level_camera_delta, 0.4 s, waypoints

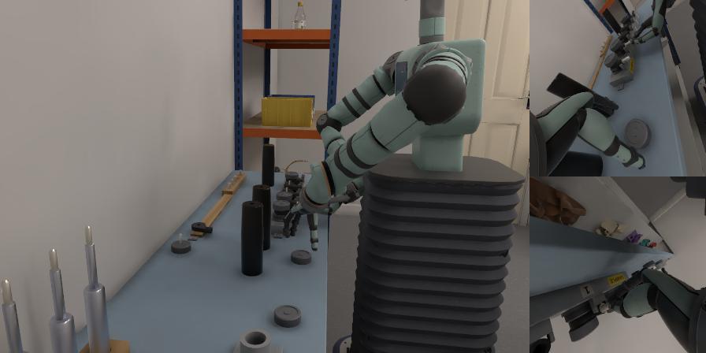R 135 397 1195, -99 -1 12, -11 43 -90, 0, tips 12 38 103, 18 44 106, 3 43 104. L 94 395 926, 0 100 0, 52 0 -85, 81, tips 13 8 104, 18 -86 105, 3 -87 105. Base. Camera 451, 0 25 97, 100 -1 0

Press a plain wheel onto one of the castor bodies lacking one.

R507499501t502506498i500494497m501498499 L500499500500500500499m500500500 B500500500
